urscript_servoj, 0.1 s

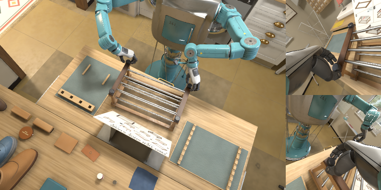R joints 98 46 -94 82 129 -80 -79, 475 -203 203, -1 1 -100, -36 93 1, 36, tips 15 21 124, 24 72 125, 7 73 125. L joints 112 34 -108 114 70 -100 129, 479 199 205, 1 0 -100, -63 -78 -1, 36, tips 15 -22 124, 24 -73 125, 6 -73 126. Torso joints 346. Base. Camera 1139 115 1271, -41 -12 -90, -39 92 5
servoj([1.7103, 0.7957, -1.6330, 1.4231, 2.2506, -1.3989, -1.3773]) # right
rq_move(159) # right
set_thumb([0.015, 0.021, 0.124]) # right
set_index([0.024, 0.072, 0.125]) # right
set_middle([0.007, 0.073, 0.125]) # right
servoj([1.9524, 0.5923, -1.8905, 1.9963, 1.2166, -1.7468, 2.2554]) # left
rq_move(159) # left
set_thumb([0.015, -0.022, 0.124]) # left
set_index([0.024, -0.073, 0.125]) # left
set_middle([0.006, -0.073, 0.126]) # left
set_torso([0.346])
set_base([0.000, 0.000, 0.0000])

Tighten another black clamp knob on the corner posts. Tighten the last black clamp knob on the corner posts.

servoj([1.7191, 0.6212, -1.6500, 1.2198, 2.2590, -1.6909, -1.7749]) # right
rq_move(158) # right
set_thumb([0.015, 0.022, 0.124]) # right
set_index([0.024, 0.071, 0.125]) # right
servoj([2.0206, 0.4250, -2.0003, 1.7735, 1.5087, -1.8120, 2.5998]) # left
set_torso([0.345])
set_base([0.000, 0.000, -0.0001])
